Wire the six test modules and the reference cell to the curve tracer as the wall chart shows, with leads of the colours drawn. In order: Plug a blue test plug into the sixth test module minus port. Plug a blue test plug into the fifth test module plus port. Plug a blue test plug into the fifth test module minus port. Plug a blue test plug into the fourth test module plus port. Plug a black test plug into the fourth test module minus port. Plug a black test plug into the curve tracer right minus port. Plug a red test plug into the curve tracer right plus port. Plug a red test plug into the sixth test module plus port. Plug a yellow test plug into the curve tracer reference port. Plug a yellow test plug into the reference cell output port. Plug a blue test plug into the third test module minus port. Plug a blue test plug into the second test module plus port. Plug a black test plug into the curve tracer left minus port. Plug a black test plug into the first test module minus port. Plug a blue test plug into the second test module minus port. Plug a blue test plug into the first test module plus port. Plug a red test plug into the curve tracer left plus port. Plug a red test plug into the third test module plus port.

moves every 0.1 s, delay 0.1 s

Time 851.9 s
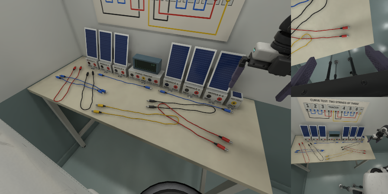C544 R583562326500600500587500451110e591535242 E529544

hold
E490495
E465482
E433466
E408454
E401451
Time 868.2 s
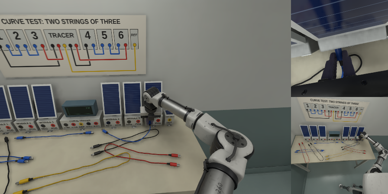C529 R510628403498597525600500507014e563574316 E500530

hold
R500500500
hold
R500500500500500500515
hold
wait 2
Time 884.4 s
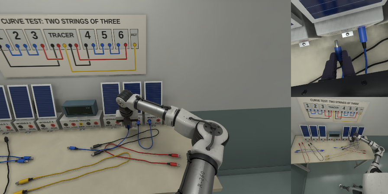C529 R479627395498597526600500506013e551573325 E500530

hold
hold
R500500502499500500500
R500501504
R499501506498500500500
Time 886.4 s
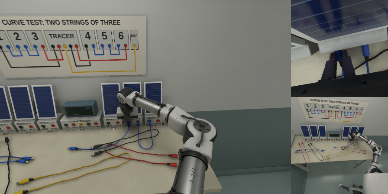C529 R478629402499598521600500506013e545575329 E500530

R500499503
R500499501
R500499499
hold
hold
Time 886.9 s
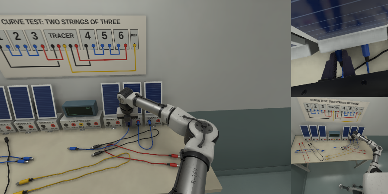C529 R479629402499597523600500506013e546575328 E500530

R500499499500499500515
hold
hold
hold
R500499499
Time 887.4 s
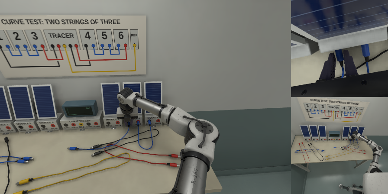C529 R479628402498597523600500507028e546575328 E500530

hold
R499497499
R497486496500499500500
R490476491500495500500e499486499
R472477481500486500500e495487501
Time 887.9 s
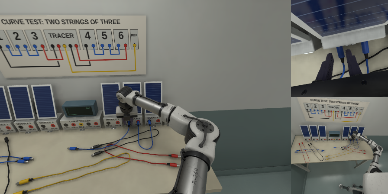C529 R477623400498597523600500510028e546572328 E500530

R453485472501477500500e487492506
R441493468501471500500e480498510
R437498468500469500500e475501512
R436500468500466500500e472505513
R436500467500465501500e469506513
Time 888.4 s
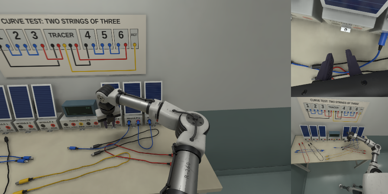C529 R448618385486597520582500557028e536570333 E500530

R437500467500465501500e464505513
R438501468501465501500e461505512
R442504470501466501500e462507510
R449509474500468501500e464511508
R462514480500471501500e470513506
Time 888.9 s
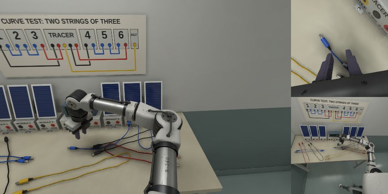C529 R417620369476597509534500594028e516573338 E500530

R475515487500475501500e482512503
R488510494500486501500e492507501
R496503498500495501500e497504501
hold
hold
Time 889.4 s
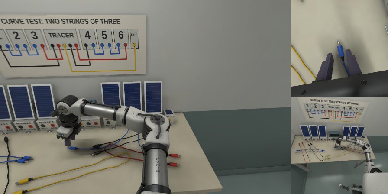C529 R410626365474596503511500599028e511578339 E500530

R501511501500499500500
R501519502500497500500
R501525502500497500500
R501524501
R501519500500499500500
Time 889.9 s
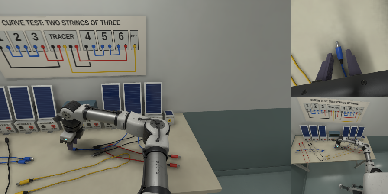C529 R410635366474596502507500600028e512584339 E500530

R500512500
hold
R500502500
hold
R500500500500500500471
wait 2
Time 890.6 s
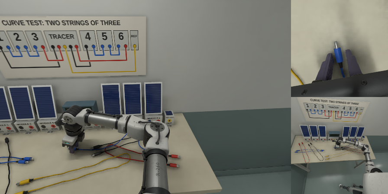C529 R410638366474596502507500600028e512586339 E500530

hold
hold
hold
hold
hold
R502488502500502500500e503490500
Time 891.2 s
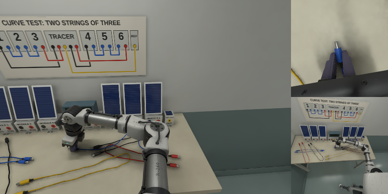C529 R410638366474596502507500600014e512586339 E500530

R506475503500506500500e504481501
R512463506500515500500
R519461509500524499500
R531468516500530500500
R542482522499534500500
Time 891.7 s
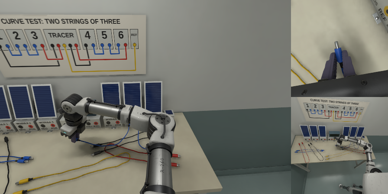C529 R419620370476597510537500593014e518574338 E500530

R548493526499537500500e533489492
R549498526500538499500e531488491
R550500526500538499500e528493491
R550501525500537500500e525496491
R549501526500535500500e522494491
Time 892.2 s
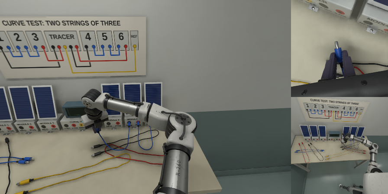C529 R444620383487597523587500549014e534572334 E500530

R547503525500533500500
R538511522499528500500
R527520518500521500500
R514523513500512499500
R505519507
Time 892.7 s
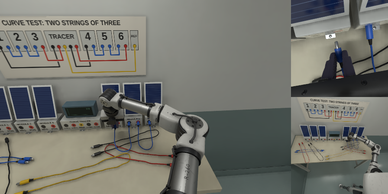C529 R462627393498597526600500507014e539574331 E500530

R500511503
hold
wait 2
R500500501
R500500503e499496500
R500500505
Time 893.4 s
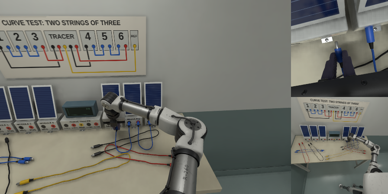C529 R462630395498597526600500507014e539575332 E500530

R499500506
R499500505
R499500505
R499500505
R499500506
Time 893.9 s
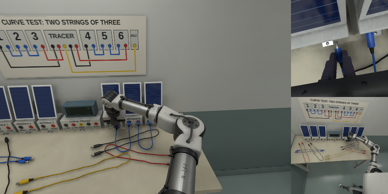C529 R462629397498597526600500507014e537574332 E500530

R500500506
R500500506
R499500507
R499500508
R499500508
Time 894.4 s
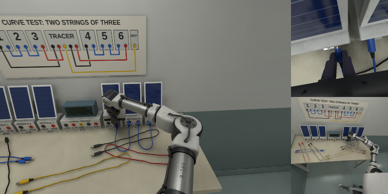C529 R461629400499597525600500507014e535575333 E500530

R499500509
R499500511
hold
hold
R500500506
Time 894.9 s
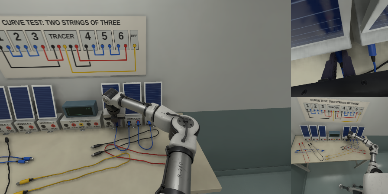C529 R461629402499597524600500507014e534575334 E500530

R500500504
R500500501
R500500499502500501500
hold
R500500499
hold
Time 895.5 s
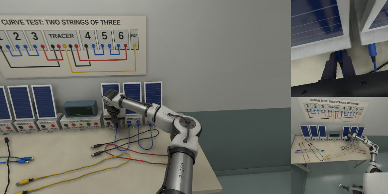C529 R461629401498597526600500507014e535575333 E500530

hold
R500500499500500500515
hold
hold
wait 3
R500493498
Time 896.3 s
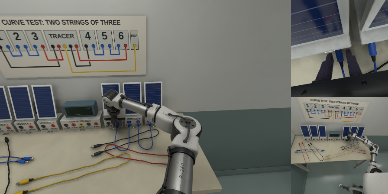C529 R461629401498596526600500507029e536575333 E500530

R498482494500498500500e501487499
R495476489500491500500
R491479483500480500500
R487487478500472500500
R483493474500466500500e509501496
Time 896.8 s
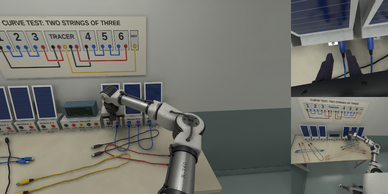C529 R459621396493596525597500525029e538572332 E500530

R481497472500463499500e505503498
R480499472500461500500e503505499
R480501472500460500500
R481502473500460500500
R482504474500459500500e495510503
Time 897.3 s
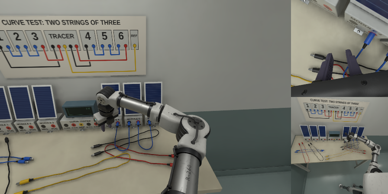C529 R449620381479596516559499581029e540575331 E500530

R484506477500459500500e494510503
R487508481500461500500e493511505
R489509485500463500500e491513504
R491509489500465500500e488510505
R494510492500468500500e490507504
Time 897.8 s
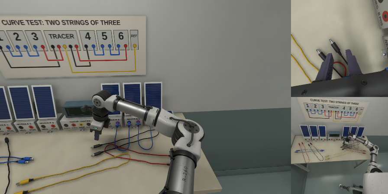C529 R441624371474597498492500600029e536581333 E500530

R496507495500476500500e492504503
R499503498500488500500e495502502
hold
hold
hold
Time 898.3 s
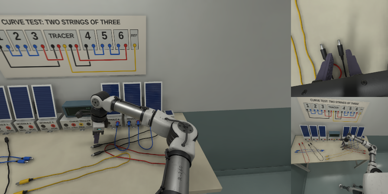C529 R440625369476597491465500594029e533581334 E500530

R499509501500501500500
R499519501500502500500
R499525501
R500524502500501500500
R500519501
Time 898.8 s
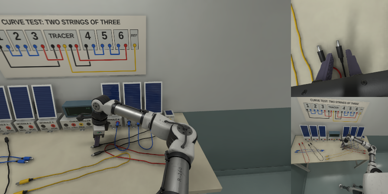C529 R439633370475597491467500594029e533586334 E500530

R500512500
R500506500
R500502500
hold
R500500500500500500471
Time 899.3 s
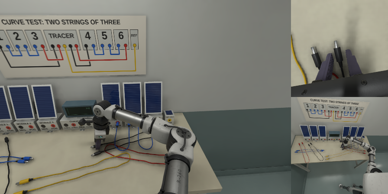C529 R439637370475597492467500594029e533588334 E500530

hold
hold
hold
hold
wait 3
R501489502500503500500
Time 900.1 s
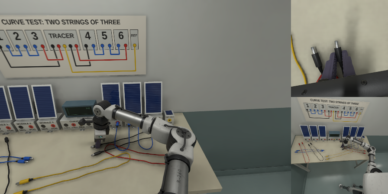C529 R439637370475597491467500594014e533588334 E500530

R502478504500507500500e502486500
R502475505500516500500e505484499
R501479504500526500500e505484499
R502482506500533500500e507485498
R503480509500536500500
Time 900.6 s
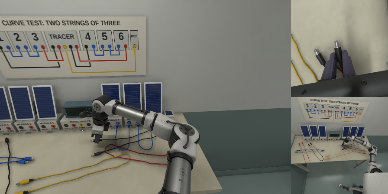C529 R440627373474597501501500600014e536581333 E500530

R505482512499538500500
R506484516499539500500
R507489519500540500500e499484500
R507493521500541500500e496485501
R508497521500541500500e493487502
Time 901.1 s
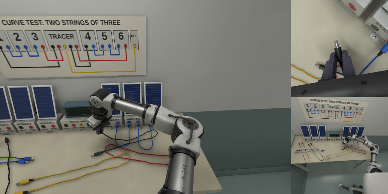C529 R444621381480597517566500575014e536574333 E500530

R508501521500540500500e490490503
R507504520500538500500
R506506518500535500500
R505510515500530500500
R503514513500525500500
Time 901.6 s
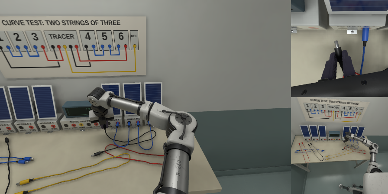C529 R447623391495597526598500519014e530572335 E500530

R502518510500515500500e492505503
R501519506e495504502
R500512503e498503501
Re500502500
R500500500
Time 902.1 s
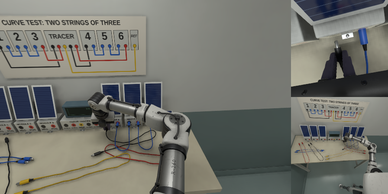C529 R448629394498597526600500506014e528574336 E500530

hold
hold
R500500502
R500500504
R499501505
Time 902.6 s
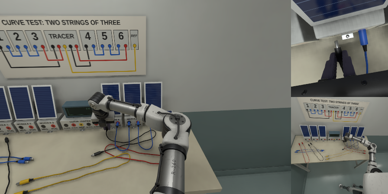C529 R448629395498597526600500507014e528574336 E500530

R499500505
R499500505
R500500506
R500500506
R500500506
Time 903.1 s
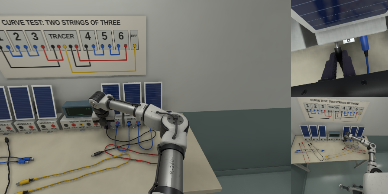C529 R448629397498597526600500507014e526574336 E500530

R500500506
R499500508
R499500508
R499500508
R499500510
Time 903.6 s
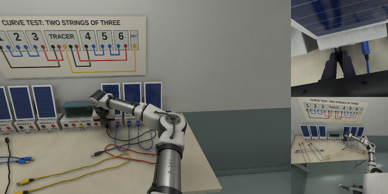C529 R447629400499597525600500506014e524575337 E500530

R499500510
hold
R500500506
R500500503
R500500501
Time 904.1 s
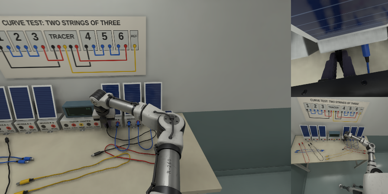C529 R447629400499597525600500506014e524575337 E500530

R500500499
R500500498
hold
hold
R500500500500500500500
hold
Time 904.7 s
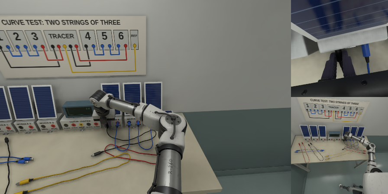C529 R447629400498596526600500507014e525575337 E500530

hold
hold
R500500499500500500515
hold
hold
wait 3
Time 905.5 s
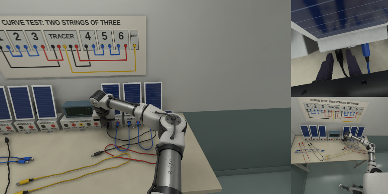C529 R447629400498596527600500507029e525575337 E500530

R500497499
R500487496499500500500
R500478491499497500500
R500478484500487500500
R499483478500477500500e518493494
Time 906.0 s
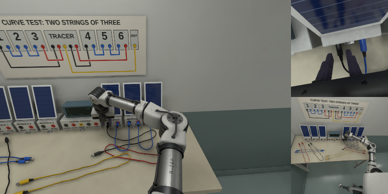C529 R447623396496597526599500514029e527572336 E500530

R499490473500470500500e521497493
R498494470500467500500e520500493
R498499468500465500500e520506493
R498500467500464500500e519508493
R498500467500463500500e516510494
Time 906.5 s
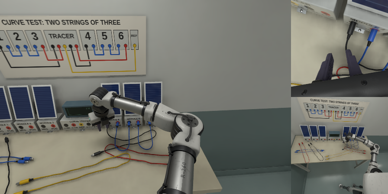C529 R446620381483596520574500567029e538573332 E500530

R498501468500462500500e512509495
R498502469499461500500e509509496
R498504471499461500500e507510497
R498506475500462500500
R499508478500463500500
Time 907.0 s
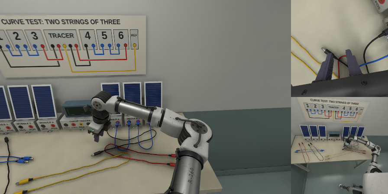C529 R445621365474597504514500599029e542578330 E500530

R499509482500465500500
R499509486500467500500e496508502
R499508490500469500500e493507503
R500506493500474500500e493506503
R500504496500485500500e495504502
